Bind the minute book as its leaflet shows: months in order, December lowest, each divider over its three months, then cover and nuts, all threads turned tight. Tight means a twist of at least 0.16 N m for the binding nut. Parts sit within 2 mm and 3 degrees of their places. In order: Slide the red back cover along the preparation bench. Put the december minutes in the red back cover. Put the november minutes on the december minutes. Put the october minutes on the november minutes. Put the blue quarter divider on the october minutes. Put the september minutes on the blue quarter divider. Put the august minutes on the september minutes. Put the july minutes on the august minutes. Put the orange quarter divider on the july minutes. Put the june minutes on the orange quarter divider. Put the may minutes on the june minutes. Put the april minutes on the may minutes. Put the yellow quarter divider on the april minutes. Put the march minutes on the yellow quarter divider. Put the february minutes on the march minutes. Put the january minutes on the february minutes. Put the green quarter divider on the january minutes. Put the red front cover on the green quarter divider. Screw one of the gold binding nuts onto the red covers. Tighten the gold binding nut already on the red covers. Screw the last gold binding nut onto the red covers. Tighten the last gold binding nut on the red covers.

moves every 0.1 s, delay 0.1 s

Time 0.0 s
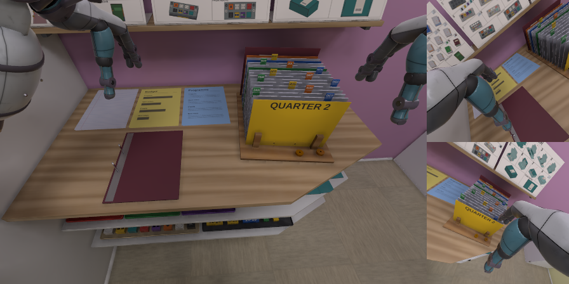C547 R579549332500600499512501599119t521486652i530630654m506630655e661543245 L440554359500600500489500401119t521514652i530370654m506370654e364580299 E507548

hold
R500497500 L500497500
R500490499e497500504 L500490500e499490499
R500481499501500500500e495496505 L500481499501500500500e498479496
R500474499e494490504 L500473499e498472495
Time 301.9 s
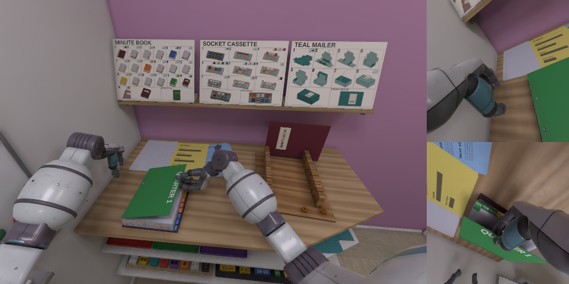C533 R458655406402515509514599495000t521548653i534565654m509565654e563644304 L387640410499600505526506403052t521478653i530406654m506406654e389612270 E474534

R500502499
hold
hold
R501499500500500495500t501518494i498492497m499492497
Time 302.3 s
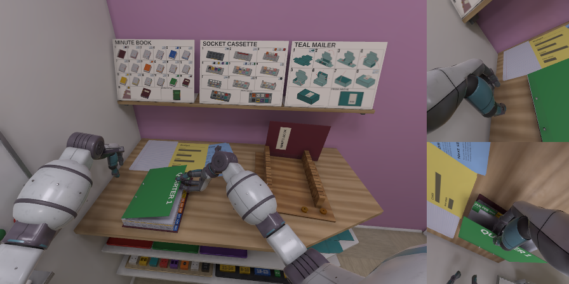C533 R458656406402515510515599495000t521548653i534565654m509565654e563644304 L387640410499600506526506403052t521478653i530406654m506406654e389612270 E474534

R502499500499500490500t500506498i499497499m500497499
R502499500498500486500t500499500i500501500m500500499
R503500500498500484500m500500499
R506501499498500483500i500501500m500501500
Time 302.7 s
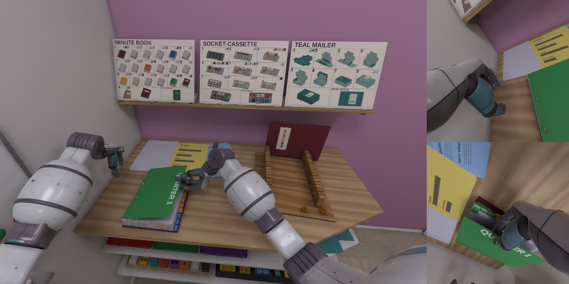C533 R458657406405530510529595494000t521546653i534566655m509566655e563640310 L387640410499600506526506403052t521478653i530406654m506406654e389612270 E474534

R509501499498499484500t500500499i500501500m500501500
R514500498499498487500t500498500i500503500m500503500e508488514
R519497499501497490500t501493500i500510500m500508499e514489510
R528494504504494490500e520487510
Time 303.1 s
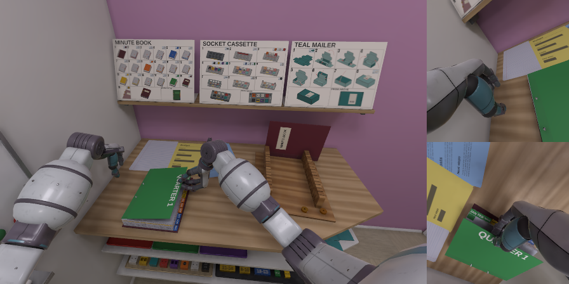C533 R465658405414550508550586494006t521544653i534570654m509571654e566635316 L387640410499600505526506403052t521478653i530406654m506406654e389612270 E474534

R533491511507490489500t500496500i500505500m500505500e523483514
R539488522510487487500t500500501e525476520
R542487530511484484500t500501500e525471524
R544485538512483483500e523466526
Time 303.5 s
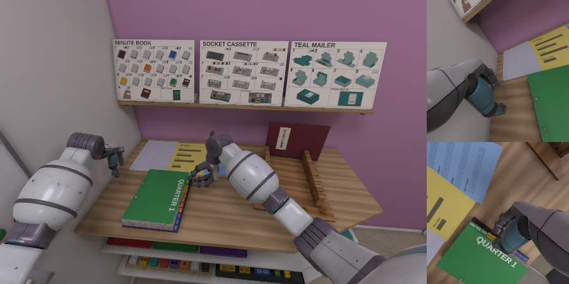C533 R481654413424565501565575515015t521540654i534575654m509576654e576626324 L387640410499600506526506403052t521478653i530406654m506406654e389612271 E474534

R544487541512483483500e521466524
R544486542513483483500
R544486541513483482500
R544486541513483482500
